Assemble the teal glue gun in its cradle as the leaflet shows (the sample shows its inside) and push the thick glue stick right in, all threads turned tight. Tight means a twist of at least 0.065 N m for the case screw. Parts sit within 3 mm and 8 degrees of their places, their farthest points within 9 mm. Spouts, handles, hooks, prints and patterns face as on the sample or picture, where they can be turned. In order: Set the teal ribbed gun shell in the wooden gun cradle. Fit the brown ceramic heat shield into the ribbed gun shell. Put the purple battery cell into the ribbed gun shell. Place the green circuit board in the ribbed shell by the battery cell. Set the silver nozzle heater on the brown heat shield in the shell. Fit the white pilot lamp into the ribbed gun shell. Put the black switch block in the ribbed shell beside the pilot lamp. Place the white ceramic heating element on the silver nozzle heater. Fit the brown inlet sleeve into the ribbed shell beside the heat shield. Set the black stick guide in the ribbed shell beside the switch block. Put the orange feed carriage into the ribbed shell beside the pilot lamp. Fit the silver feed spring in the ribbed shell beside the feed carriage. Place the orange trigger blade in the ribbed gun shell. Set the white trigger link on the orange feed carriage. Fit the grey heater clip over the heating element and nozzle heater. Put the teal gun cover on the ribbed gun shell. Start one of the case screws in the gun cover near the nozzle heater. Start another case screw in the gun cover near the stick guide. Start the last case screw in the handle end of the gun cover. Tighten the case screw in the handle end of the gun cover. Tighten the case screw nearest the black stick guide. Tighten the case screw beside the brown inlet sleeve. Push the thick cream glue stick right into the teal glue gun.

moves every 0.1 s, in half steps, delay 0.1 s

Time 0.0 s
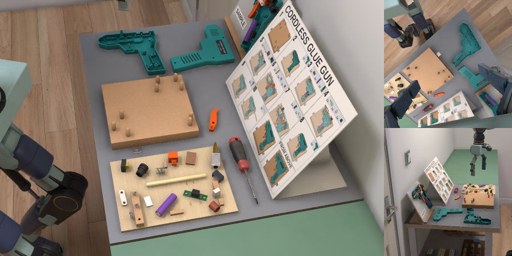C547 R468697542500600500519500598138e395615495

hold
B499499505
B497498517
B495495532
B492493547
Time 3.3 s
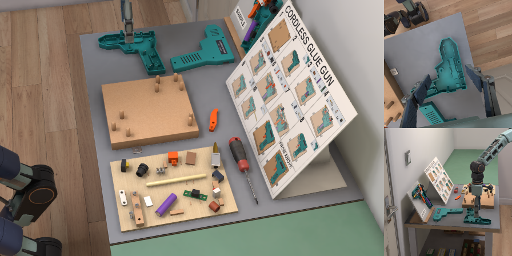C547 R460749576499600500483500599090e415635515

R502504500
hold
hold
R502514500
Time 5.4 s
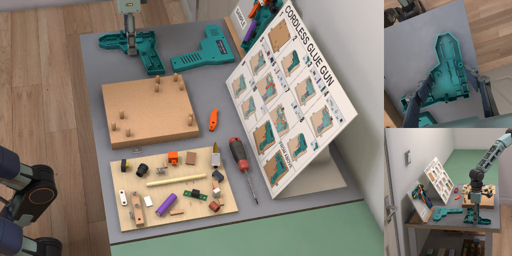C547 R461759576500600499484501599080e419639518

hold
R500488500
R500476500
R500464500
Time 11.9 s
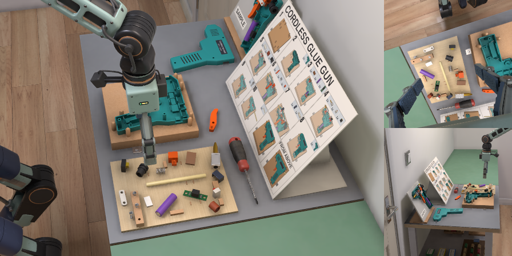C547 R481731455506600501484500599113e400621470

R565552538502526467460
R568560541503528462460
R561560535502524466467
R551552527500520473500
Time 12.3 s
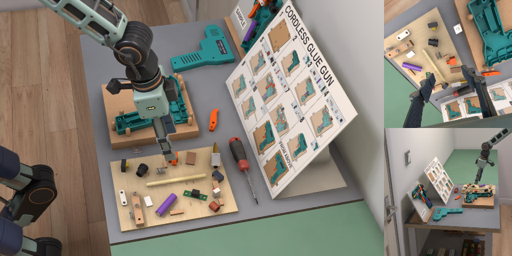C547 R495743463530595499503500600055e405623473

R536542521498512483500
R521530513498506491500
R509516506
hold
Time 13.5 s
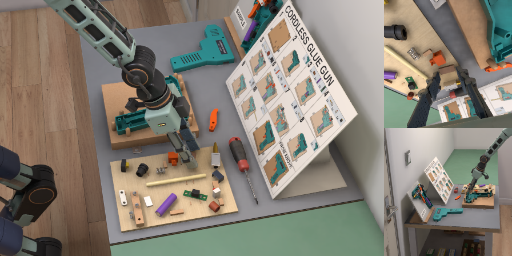C547 R504757467540591496510500600044e416629475

hold
hold
hold
R500500500500500500494
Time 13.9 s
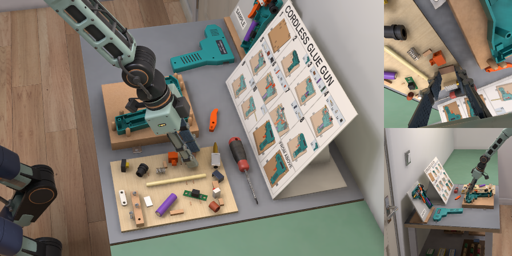C547 R504757467540591496510500600037e416629475

hold
hold
R500486500
R500474500
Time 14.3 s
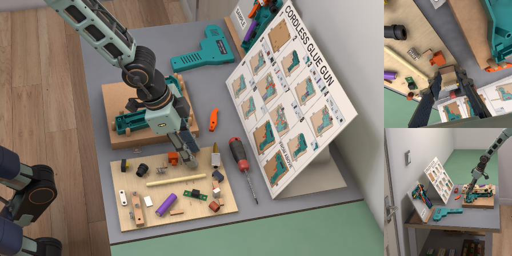C547 R504757467540591496510500600037e415628475

R500464500
R501458502500496500500
R496450518500472500500
R492446533500444498500
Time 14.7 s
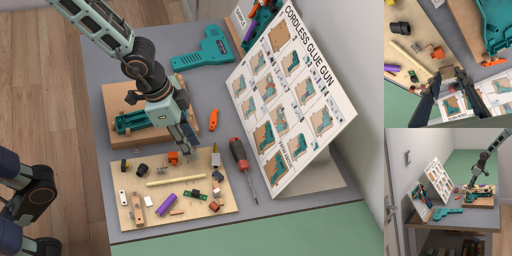C547 R504748468540591497506500600037e409625473

R489458545502422499500
R489474553502408499500
R490484559505400497500
R487488561505400497500
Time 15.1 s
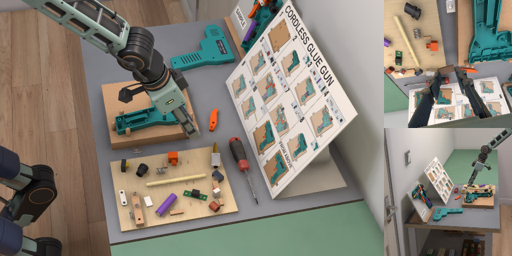C547 R502740478536591521448500585037e405627456

R486492560504398499500e535558422
R486494560504396499500
R486498556504398499500
R484500558504398501500
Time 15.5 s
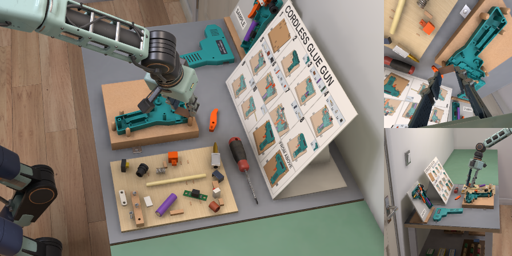C547 R499738491510590543403499525037e415640443

R484502558504400501500
R485502556504400501500
R485506554501398502500
R485508554501400502500
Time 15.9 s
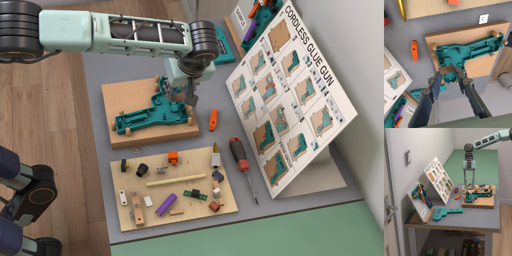C547 R496738503476588540413499451037e434657449

R483508554501400502500
R484508552501398502500
R486510550501402502500
R488510549501410502500
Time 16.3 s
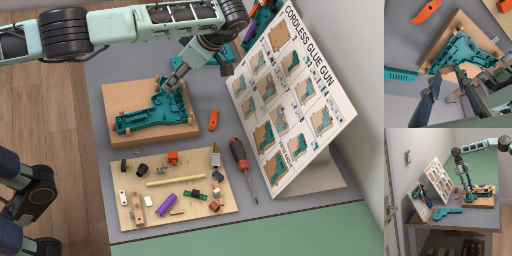C547 R492740514453587513472499404037e448669471

R490514541500426500500
R493518531500450500500
R496512516500474500500
hold
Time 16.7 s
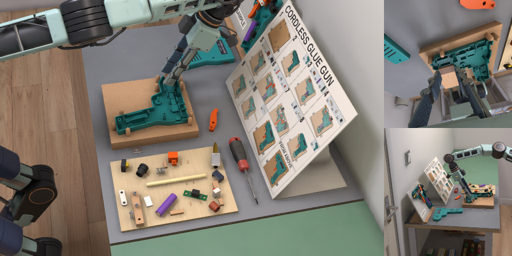C547 R491743522451586490520499402037e450674485

R500500500
R500500500502500500500
hold
hold
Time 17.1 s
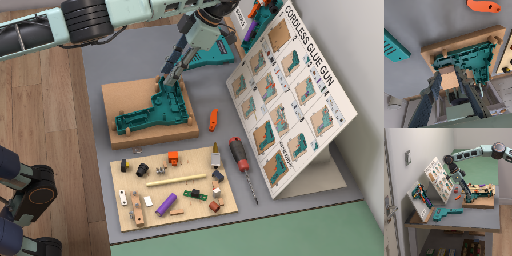C547 R491743522451587489521500402037e450674485

R500510500
R500522500
R500524500
R500518500
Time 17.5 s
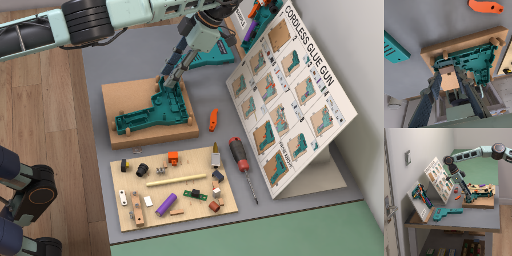C547 R491746522451586489521500402037e450675485

R500516500
R500516500
R500510500
hold
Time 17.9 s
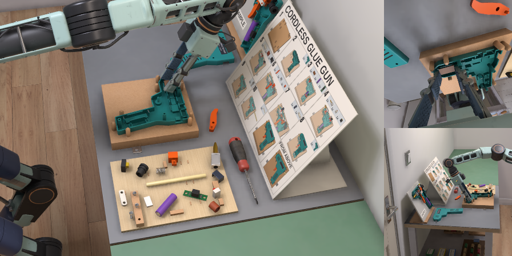C547 R491749522451586489521500402037e451676485

hold
R500502500500500500510
R500502500500500500504
hold
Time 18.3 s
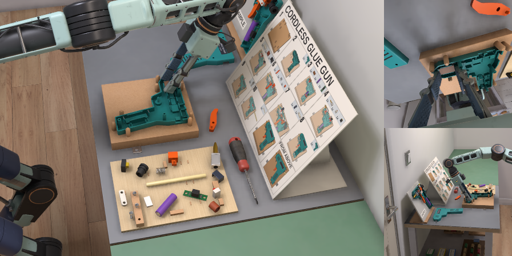C547 R491749522451587489521500402041e451676485

hold
R500494500
R500482500
R500468500
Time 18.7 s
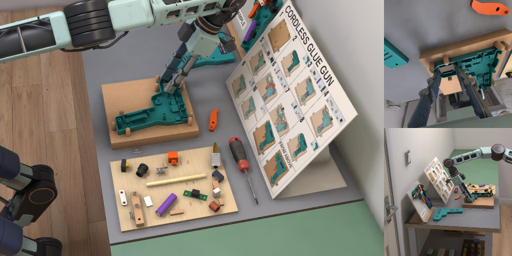C547 R491748522451586489521500402041e451676485

R500458500
R500464484500512498500
R498480456498534493500e486466431
R499490426495554488485
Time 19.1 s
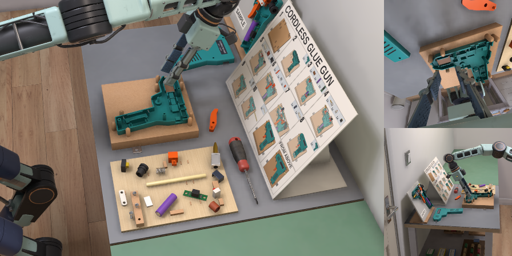C547 R490741518452588494510498401041e448670478

R500492405494572484500
R500490395494582482500
R500490387494586482500
R500492387492586484500
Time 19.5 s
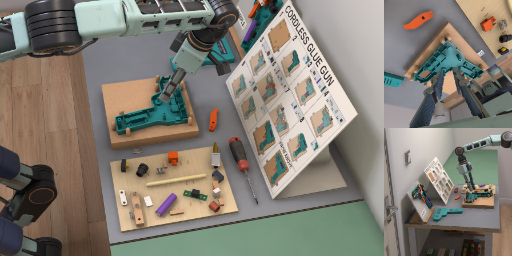C547 R490739496467593514453496412026e435655453

R502496387489586485500
R502498389487584487500
R501502385484584490500e431454469
R500504387483582494500
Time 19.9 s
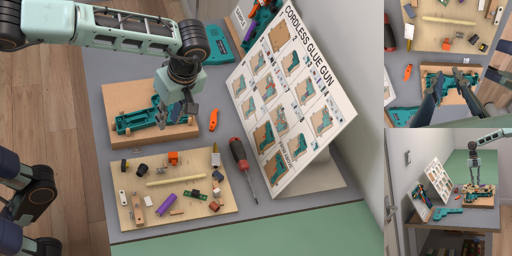C547 R491739471488597519409497459026e417642442

R500508387482582496500
R500508387480582497500
R501508385480584499500
R500518397482578500500
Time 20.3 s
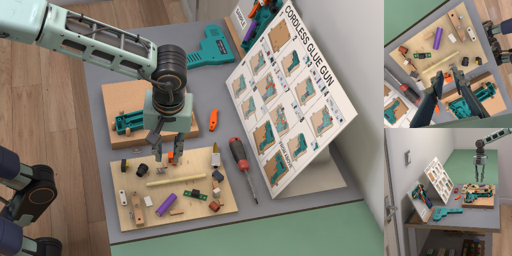C547 R490741446500600509402498522026e410636443

R500534416485564501500
R499540442489544502500
R502540467491526502500
R501528486496512501500
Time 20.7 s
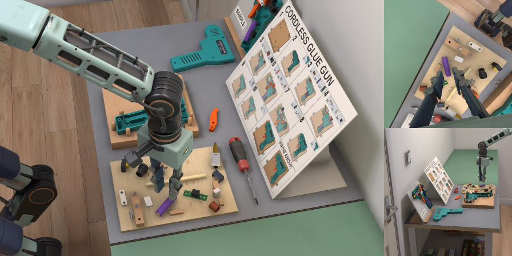C547 R490749432500600501417500555026e413638443

hold
hold
R500500502
hold
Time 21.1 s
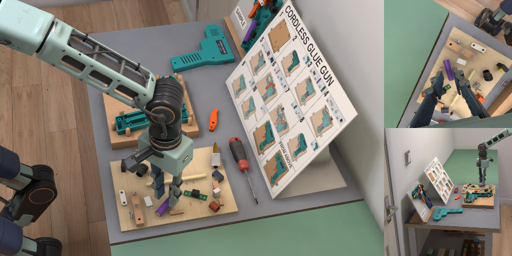C547 R490750432500600500418500557026e413639443

R500508502
R500520502
R500526502
R500526502
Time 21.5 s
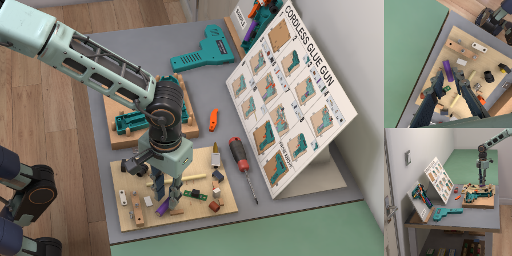C547 R490754432500600500418500557026e415640442

R500518502
R500508500
R498502500498500500484
R498500500
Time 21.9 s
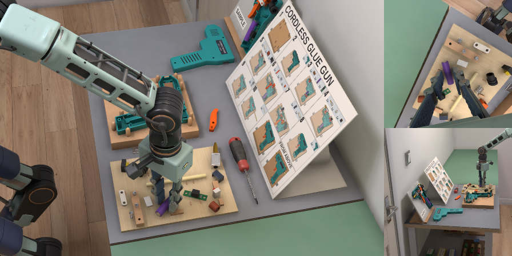C547 R490756432500600500418500557023e415641442

hold
hold
hold
hold
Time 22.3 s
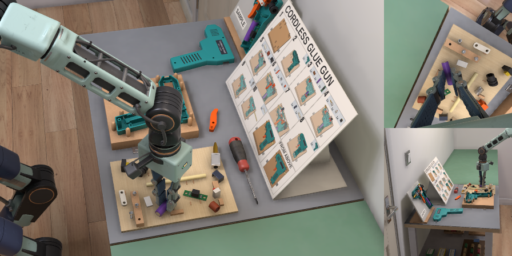C547 R490756432500600500418501557016e415640442

hold
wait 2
R500480500
R500460502
R497444514500504500500
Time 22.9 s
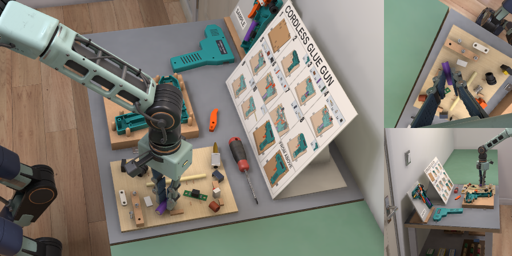C547 R490752432501600499418501557016e414639443

R491440529502508500500
R482444557500514502500e472464532
R474452582500522502500
R468468599500528500500
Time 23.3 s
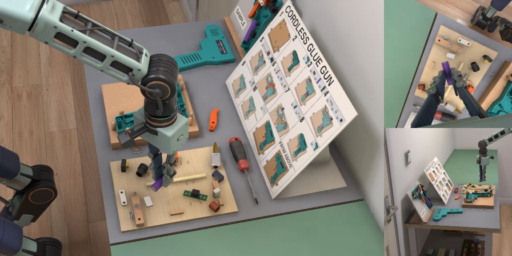C547 R486740444500600499424501565016e408631451

R464482607502528500500
R464492609501528502500
R465498611502530500500
R464506609502530500500
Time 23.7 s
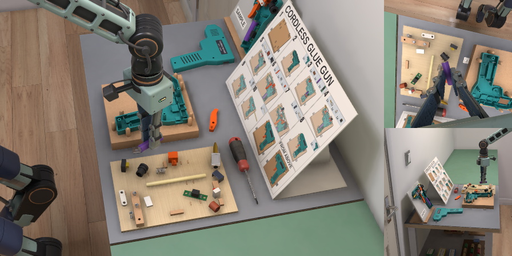C547 R479738468500600499441501581016e402623464

R465510605502530500500
R468512597502528500500
R473514586502524500500
R479516561502516500500
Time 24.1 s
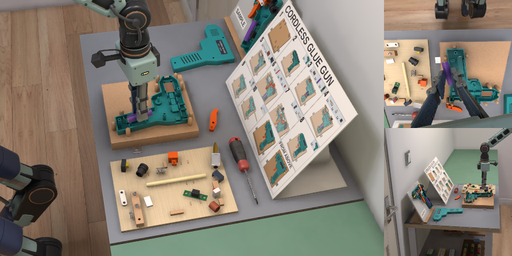C547 R472740489500600499459501591016e401621473

R487516536502510500500
R494510517
hold
hold
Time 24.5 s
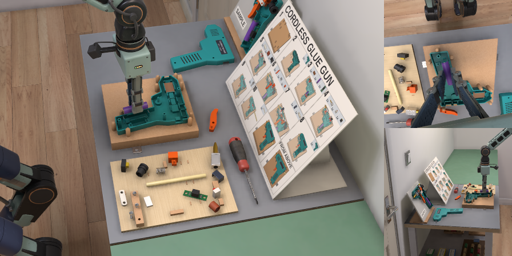C547 R470743494500600500463500593016e401621474

hold
R500500500
R500502500
R500510500
R500516498500500502500
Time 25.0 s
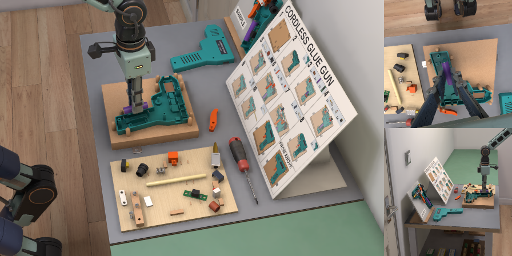C547 R470743494500600500463500593016e402621474

R500518498
R500516500
R500514500
R500512500
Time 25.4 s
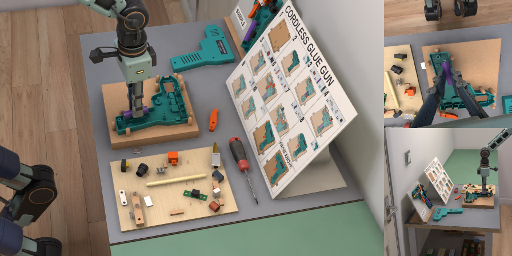C547 R470747494499600500463500593016e404622474

R500510500
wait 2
R500506500
R500502500500500500510
R500500500500500500504
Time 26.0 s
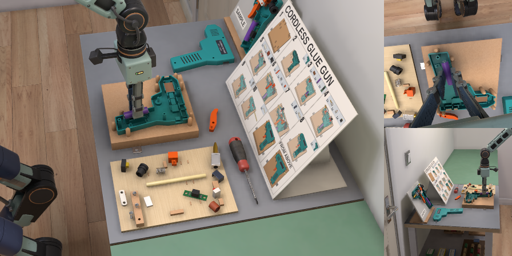C547 R470747494500600500463500593016e404622474

hold
R498492500
R500484500
R500486500
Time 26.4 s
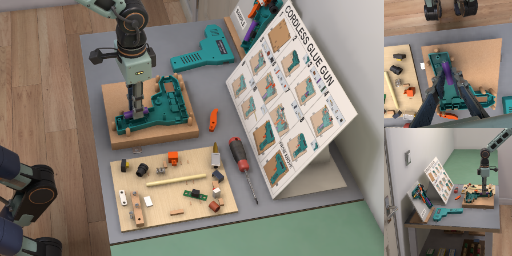C547 R470746494499600500463500593020e403622474

hold
hold
R500500500500500500480
hold
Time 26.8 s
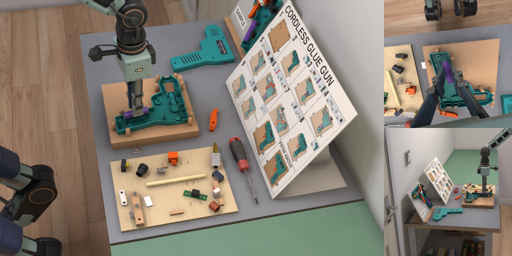C547 R470745494500600500463500593020e403622474

hold
hold
hold
hold
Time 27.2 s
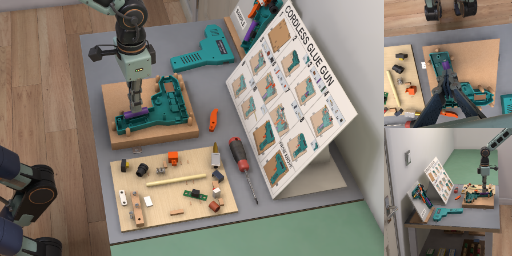C547 R470744494500600500463500593000e403622474

R500502500e502502492
R500508500
R500514500
R500520502
